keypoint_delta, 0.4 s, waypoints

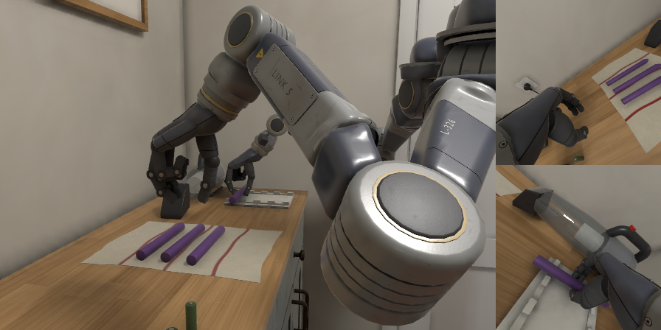R -23 270 1201, 0 100 0, -98 0 22, 20, tips 15 29 124, 24 64 126, 6 64 126, -10 40 66, -21 40 59. L -87 131 569, 2 99 10, 97 0 -25, 29, tips 15 -25 124, 24 -68 126, 7 -69 125, -10 -40 66, -22 -39 60. Base. Camera 1178, 0 16 99, 100 0 0

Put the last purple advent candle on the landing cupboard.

R500500500484500504516500496t501507498i499495499m500496499r500500499l500500500 L500500500496500501504500499t500500500i500500500m500500500r500500500l500500500 B500500500
